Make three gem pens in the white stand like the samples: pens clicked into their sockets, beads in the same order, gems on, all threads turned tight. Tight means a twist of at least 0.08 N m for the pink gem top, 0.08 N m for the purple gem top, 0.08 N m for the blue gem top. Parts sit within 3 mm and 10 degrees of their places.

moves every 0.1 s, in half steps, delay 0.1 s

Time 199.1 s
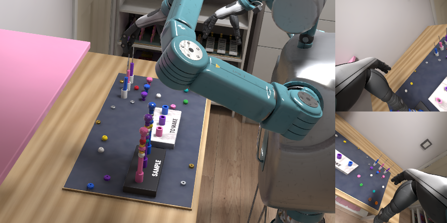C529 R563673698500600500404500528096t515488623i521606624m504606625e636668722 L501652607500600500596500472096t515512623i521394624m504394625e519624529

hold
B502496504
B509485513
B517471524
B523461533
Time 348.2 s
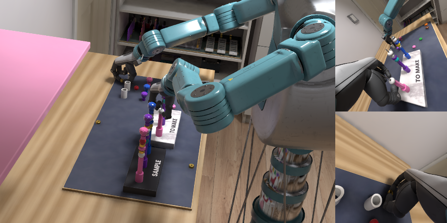C529 R481731713497600503418496557004t518533606i519559608m507545565e569660717 L514707617498600504554504416014t518474607i517432608m506456574e537646523

hold
hold
R500480500 L500472500
R502458495498502501500 L500444500
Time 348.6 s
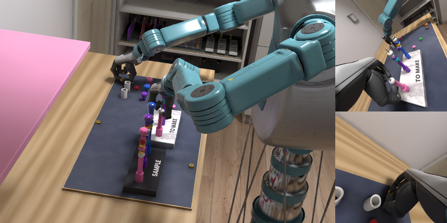C529 R481730713497600503418496557004t518533606i519559608m507545565e569660717 L514706617498600503554504416014t518474607i517432608m506456574e537646523

R513442475e508480525 L500422500
R525436451 L498414494500498500500
R533434432 L482422466497494499500
R537434422502502499500 L466436434497492499500e514446449
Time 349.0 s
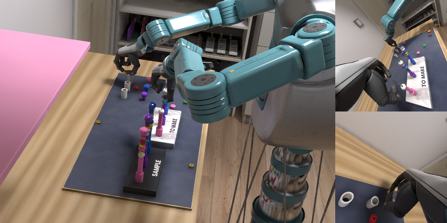C529 R484718706496600502418496557004t518533606i519559608m507545565e571657722 L513690616498600504555504416014t518473607i517432608m506456574e535639522

R539436417 L458448414499490498500e527448435
R540436414 L454454409499490498500
R540438414499502498500 L453462407497490499500
R540438414e475496476 L450468406497490499500
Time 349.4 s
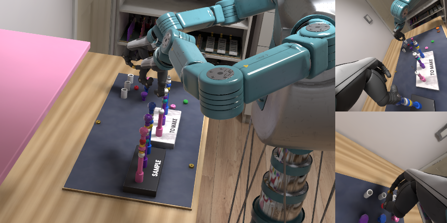C529 R492704689496600503419495558004t518533606i519559608m507545565e570657722 L504679598499600502561502420014t518473607i517432608m506456574e540629509

R540440414e468496470 L451476401497490499500
R542440413e465498462 L451482403497490499500
R543448409499502498500e462504451 L460490419499492498500
R544456406e460504441 L469496441499494498500
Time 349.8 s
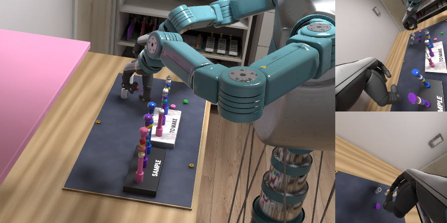C529 R501691671497600502419496559004t518533606i519559608m507545565e565656716 L494674578499600501566501425014t518473607i517432608m506456574e548624499

R545468399e444468447 L483500470
R547478398e424418453 L494500490
R548490402500502500500e425404444
R546502407e439420430
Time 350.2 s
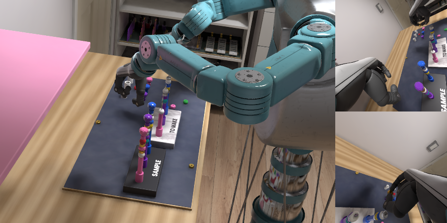C529 R510685650496600502420496559004t518533606i519559608m507545565e553649705 L491674572500600500567500426014t518473607i517432608m506456574e551623497

R537512426499502498500e460450434
R525520451e478476453
R512516476e492492475
R503506492
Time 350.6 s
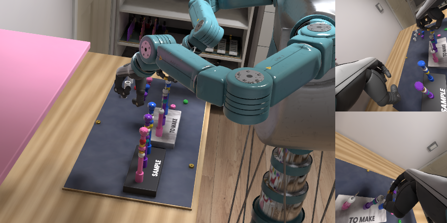C529 R517688636497600503421496561004t518533606i519559608m507545565e544638693 L491674572500600500568500426014t518473607i517432608m506456574e551623497

hold
hold
R499508498e499498498
R499516498e498494496
R497520499e497492497
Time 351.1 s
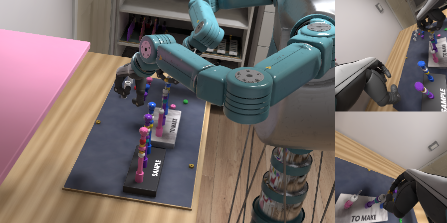C529 R518689635497600502420496561004t518533606i519559608m507545565e543637691 L491674572500600500567500426014t518473607i517432608m506456574e551623497

R498518501e497494497
R500520500e497494497
R502518499e498494496
R502512499
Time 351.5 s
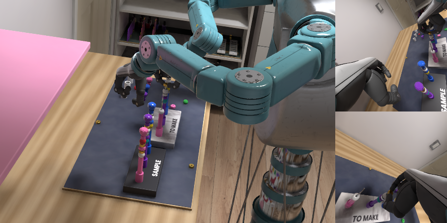C529 R517693635497600502421496561004t518533606i519559608m507545565e543636691 L491674572500600500567500426014t518473607i517432608m506456574e551623497

R500504500
hold
hold
Rt499501499i500497498
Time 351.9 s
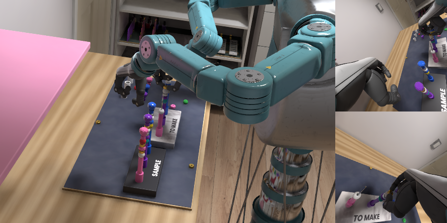C529 R517695635497600502420496560004t518533606i519559608m507545565e543636691 L491674572500600500568500426014t518473607i517432608m506456574e551623497

Rt500501500i500499500
Rt500499500i500501500
R500500500500502500500t500498500i500501500
Rt500497500i500502500
